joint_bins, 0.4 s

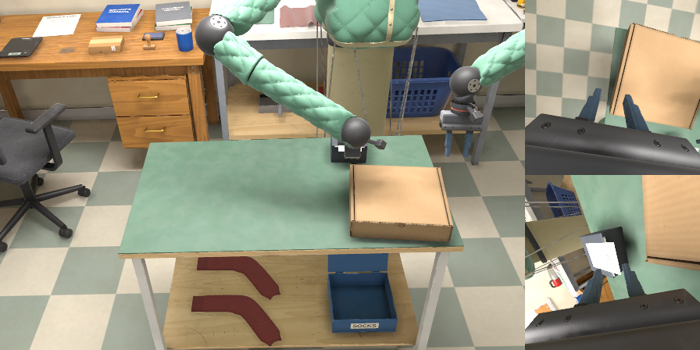R joints 86 37 -113 100 -57 85 -30, 601 -127 119, -70 5 -71, 71 -5 -71, 36. L joints 100 43 -119 115 -109 61 -108, 742 164 185, 27 -3 -96, -10 -99 0, 40. Torso joints 785. Base. Camera 2058 -354 1165, -78 -3 -62, -1 100 -4

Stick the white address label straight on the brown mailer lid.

123 129 126 133 123 121 132 97 128 128 128 128 128 128 128 92 128 128 128 128
